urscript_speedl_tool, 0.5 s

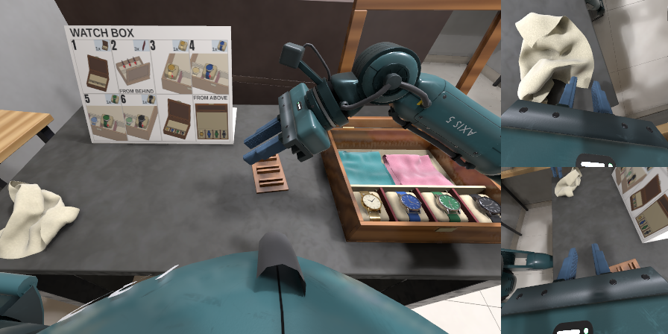R 3 254 263, -76 65 3, 2 -3 100, 28. L -528 386 180, 22 96 -17, -58 -1 -81, 28. Base. Head 6 49. Camera 431, 0 75 66, 100 0 0

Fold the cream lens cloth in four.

speedl(in_tool([0.000, 0.000, 0.000, 0.00, 0.00, 0.00]), a=5) # right
rq_move(191) # right
speedl(in_tool([-0.011, 0.010, 0.028, -0.01, 0.07, 0.13]), a=5) # left
rq_move(190) # left
set_base([0.000, 0.000, 0.000])
set_head([0.00, 0.00])
